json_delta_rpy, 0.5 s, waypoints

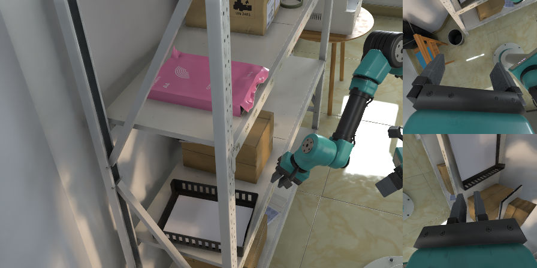R 668 95 1010, 57 -17 -81, 77 -25 59, 19. L 423 364 1255, 45 -27 -85, -77 -60 -22, 94. Camera 853 1199 2133, 4 -77 -64, -100 1 -7

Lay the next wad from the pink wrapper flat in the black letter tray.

{"right": {"position": {"x": -39.4, "y": -21.7, "z": 113.5}, "rotation": {"roll": -1.3, "pitch": -3.7, "yaw": -2.4}, "grip": 0.33}, "left": {"position": {"x": -0.2, "y": -0.3, "z": 0.1}, "rotation": {"roll": 0.1, "pitch": 0.0, "yaw": 0.0}}}
